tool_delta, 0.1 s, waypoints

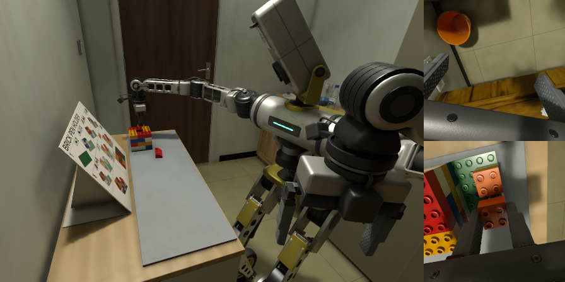R -335 452 1072, 0 100 0, -40 0 92, 30. L 177 256 228, 0 100 0, 100 0 -10, 110. Base. Camera 1331, 3 43 90, 100 -6 0

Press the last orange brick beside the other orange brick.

R500500507501500500470 L500500500500500500500
